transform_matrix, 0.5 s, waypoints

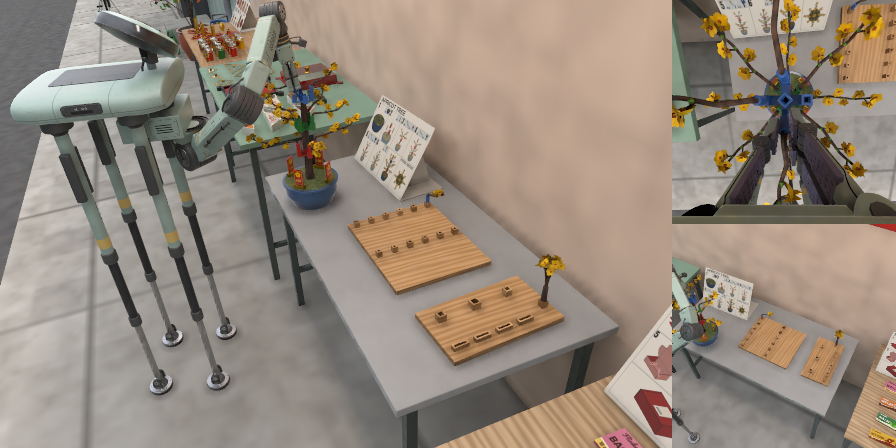R 586 111 463, 14 3 -99, 24 -97 1, 12. Base. Camera 669 -1701 1070, 1 83 -56, 99 -7 -8
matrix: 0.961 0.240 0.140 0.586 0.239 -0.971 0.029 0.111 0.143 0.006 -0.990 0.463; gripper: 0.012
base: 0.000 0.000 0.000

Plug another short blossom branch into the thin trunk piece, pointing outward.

matrix: 0.961 0.241 0.139 0.586 0.239 -0.971 0.029 0.111 0.142 0.005 -0.990 0.457; gripper: 0.000
